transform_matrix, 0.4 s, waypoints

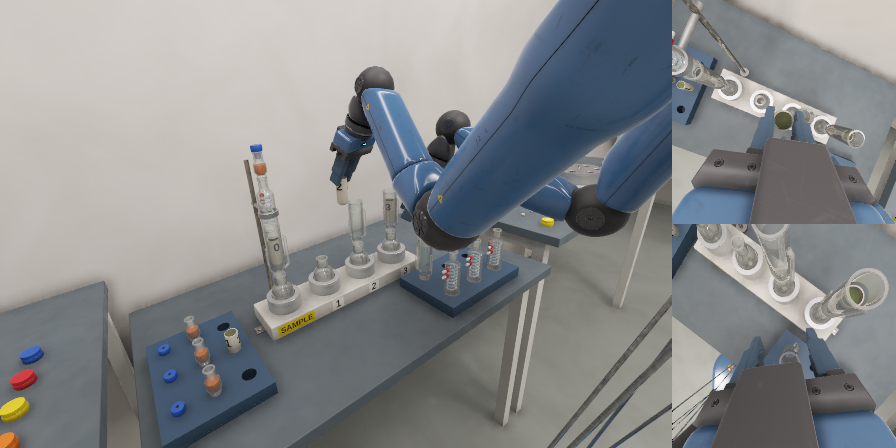R 570 -82 228, 33 31 -89, 69 -73 0, 61. L 658 53 335, 49 9 -86, 18 -98 0, 27. Camera 41 509 533, 76 -53 -39, -60 -80 -9
right matrix: 0.647 0.686 0.334 0.570 0.609 -0.728 0.315 -0.082 0.459 0.000 -0.889 0.228; gripper: 0.061
left matrix: 0.851 0.177 0.494 0.658 0.154 -0.984 0.087 0.053 0.502 0.002 -0.865 0.335; gripper: 0.027

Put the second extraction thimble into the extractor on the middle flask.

right matrix: 0.429 0.872 0.236 0.548 0.762 -0.490 0.422 -0.102 0.484 -0.001 -0.875 0.207
left matrix: 0.851 0.175 0.496 0.673 0.153 -0.985 0.084 0.005 0.503 0.004 -0.864 0.339; gripper: 0.026
